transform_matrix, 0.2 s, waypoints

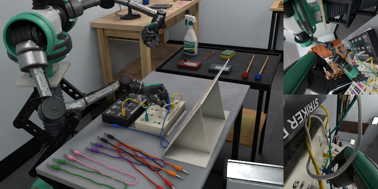R 559 -171 881, 66 -49 -57, 61 79 3, 1, tips 13 35 124, 16 58 125, 7 45 63, -10 42 56, -22 42 51. L 508 107 1074, 26 -86 -43, 95 30 -1, 8, tips 15 -30 124, 15 -63 125, 6 -43 74, -10 -40 66, -22 -39 59. Base. Camera 519 -1346 1550, -5 89 -46, 100 2 -7
right matrix: -0.430 0.613 0.663 0.559 0.368 0.789 -0.491 -0.171 -0.824 0.032 -0.565 0.881; gripper: 0.001; thumb: 0.013 0.035 0.124; index: 0.016 0.058 0.125; middle: 0.007 0.045 0.063; ring: -0.010 0.042 0.056; little: -0.022 0.042 0.051
left matrix: -0.139 0.955 0.264 0.508 0.408 0.298 -0.863 0.107 -0.902 -0.012 -0.431 1.074; gripper: 0.008; thumb: 0.015 -0.030 0.124; index: 0.015 -0.063 0.125; middle: 0.006 -0.043 0.074; ring: -0.010 -0.040 0.066; little: -0.022 -0.039 0.059
base: 0.000 0.000 0.000

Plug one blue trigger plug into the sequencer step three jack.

right matrix: -0.432 0.614 0.660 0.559 0.369 0.789 -0.492 -0.171 -0.823 0.031 -0.568 0.880; gripper: 0.000; thumb: 0.019 0.072 0.105; index: 0.023 0.023 0.105; ring: -0.010 0.042 0.057; little: -0.021 0.041 0.052
left matrix: -0.139 0.955 0.263 0.509 0.409 0.298 -0.863 0.107 -0.902 -0.012 -0.431 1.074; gripper: 0.009; thumb: 0.015 -0.029 0.125; index: 0.015 -0.063 0.126; ring: -0.010 -0.040 0.065; little: -0.021 -0.040 0.059
